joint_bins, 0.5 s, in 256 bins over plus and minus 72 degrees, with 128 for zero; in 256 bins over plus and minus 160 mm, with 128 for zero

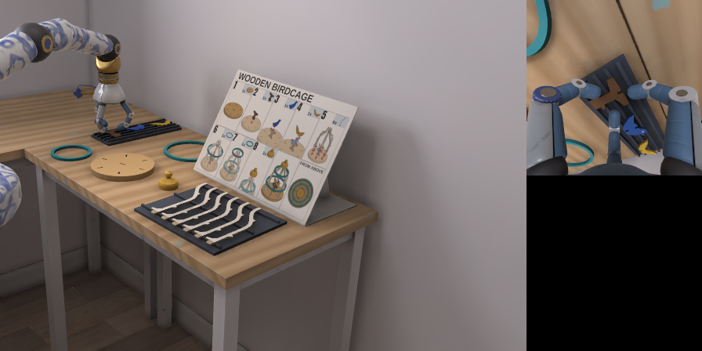R joints -32 70 -3 38 4 72 -5, 615 333 827, -1 0 -100, 82 57 0, 42, tips 0 -29 132, 25 15 132, -25 15 133. Torso joints 505. Base. Camera -220 -1385 1478, 60 70 -38, 78 -63 6

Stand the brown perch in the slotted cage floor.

128 129 128 128 128 127 128 71 128 131 128 126 127 128 129 127 128 128 128 128 128
